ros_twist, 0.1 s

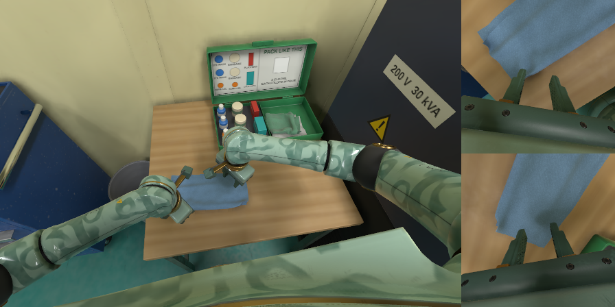R 413 -79 67, 8 8 -99, 82 56 11, 40. L 353 85 65, 24 -11 -97, -81 -57 -13, 40. Base. Head -11 56. Camera 104 -14 687, 55 -11 -83, -20 -98 0

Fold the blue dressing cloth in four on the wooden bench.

right_twist: {linear: {x: 0.049, y: 0.037, z: 0.002}, angular: {x: -0.05, y: 0.05, z: 0.60}}
right_gripper: {position: 0.040}
left_twist: {linear: {x: 0.003, y: -0.059, z: -0.013}, angular: {x: -0.12, y: -0.06, z: 0.57}}
left_gripper: {position: 0.040}
cmd_vel: {linear: {x: 0.000, y: 0.000}, angular: {z: 0.00}}
head: {pan: 0.00, tilt: 0.00}
